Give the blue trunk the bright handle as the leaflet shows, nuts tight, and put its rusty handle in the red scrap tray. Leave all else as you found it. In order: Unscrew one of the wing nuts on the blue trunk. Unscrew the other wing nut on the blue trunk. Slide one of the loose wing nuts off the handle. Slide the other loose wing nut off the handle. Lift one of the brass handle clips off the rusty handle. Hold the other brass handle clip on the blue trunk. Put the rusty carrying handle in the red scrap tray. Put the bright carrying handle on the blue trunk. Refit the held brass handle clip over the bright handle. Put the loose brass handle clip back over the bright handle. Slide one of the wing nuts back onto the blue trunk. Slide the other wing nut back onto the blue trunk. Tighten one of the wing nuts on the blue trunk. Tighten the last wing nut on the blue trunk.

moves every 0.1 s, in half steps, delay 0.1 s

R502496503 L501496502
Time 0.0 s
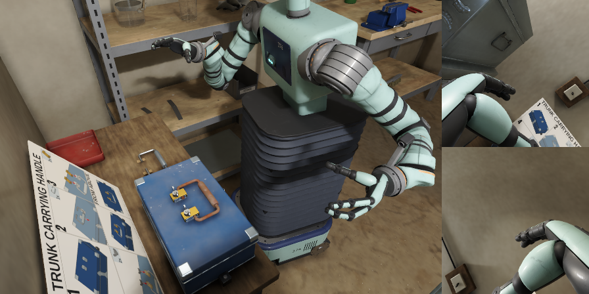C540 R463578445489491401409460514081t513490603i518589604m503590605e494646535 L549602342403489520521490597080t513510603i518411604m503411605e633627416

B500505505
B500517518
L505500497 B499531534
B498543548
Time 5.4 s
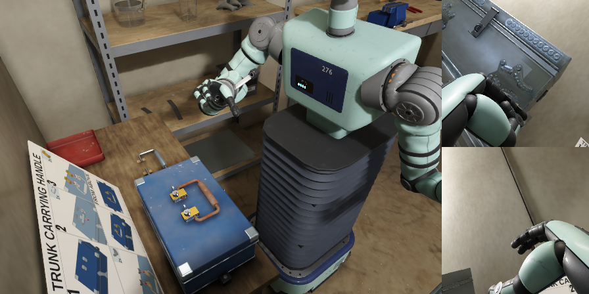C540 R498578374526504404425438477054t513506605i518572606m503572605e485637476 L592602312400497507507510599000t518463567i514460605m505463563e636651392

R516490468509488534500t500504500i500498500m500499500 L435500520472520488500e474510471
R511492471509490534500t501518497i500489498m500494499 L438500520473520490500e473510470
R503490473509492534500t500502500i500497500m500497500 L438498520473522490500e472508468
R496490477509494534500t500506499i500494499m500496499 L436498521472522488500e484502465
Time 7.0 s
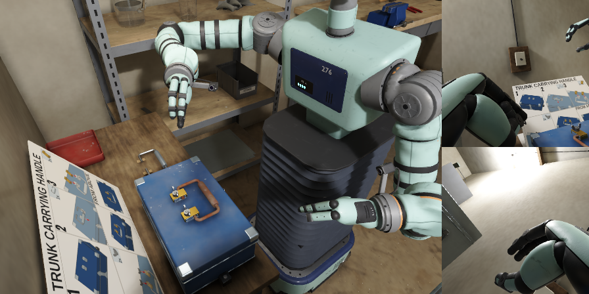C540 R475576363496553415506416447029t513519605i518560605m503560605e458578483 L533607332426557535566555550000t518463567i514460605m505463563e616651360

R430532559525522511500 L434500534478490474500e437484456
R438540564526522505500 L434500534478492474500e429480458
R445546569526522501500 L434500534478492474500e421476460
R454550571528522500500 L434500534478490474500e414472467
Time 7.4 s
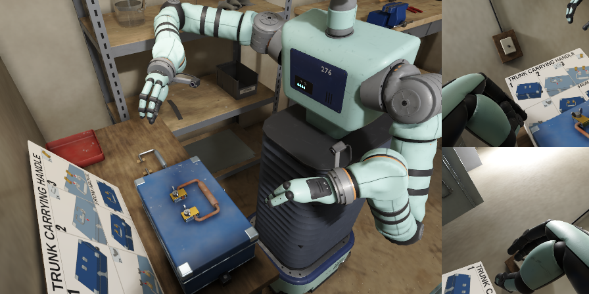C540 R459584376477566429503427431029t513519605i518560605m503560605e461566496 L519609339438576519574550545000t518463567i514460605m505463563e603649351

R464552572528520497500 L434502534478490474500e410470476
R472554574527520495500 L435502536478492474500e407468487
R477558576527520495500 L436502537478492474500e405468500
R482556573526520494500 L440502535479492475500
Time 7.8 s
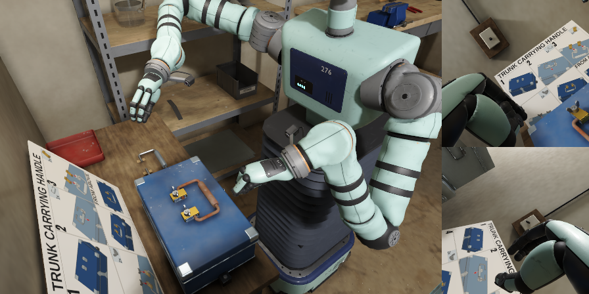C540 R449597393469579448490442419029t513519605i518560605m503560605e465559506 L504611346454589500581541542000t518463567i514460605m505463563e583642346

R487552568526518494500 L448502530482494481500
R490544559522516494500 L465500520487496486500
R494534545519512496500 L487498510494498494500
R496522528512508497500
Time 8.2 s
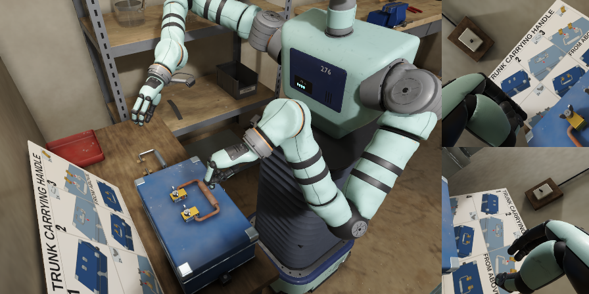C540 R445610409467588467476459412029t513519605i518560605m503560605e469556513 L493612352469594486585534541000t518463567i514460605m505463563e568637349

R500506512 L503496498
hold
R503496498
hold
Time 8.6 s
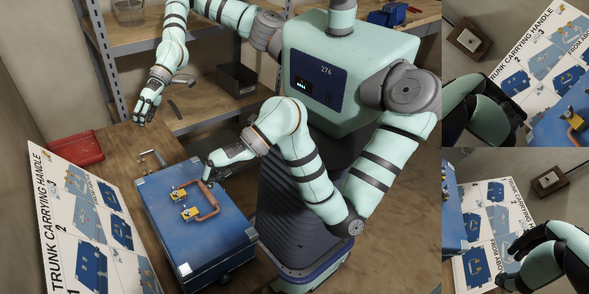C540 R444613413467590473472464411029t513519605i518560605m503560605e470556515 L492612352470594485585534541000t518463567i514460605m505463563e567636349

hold
hold
R504494500 L507494500
R506492499
hold
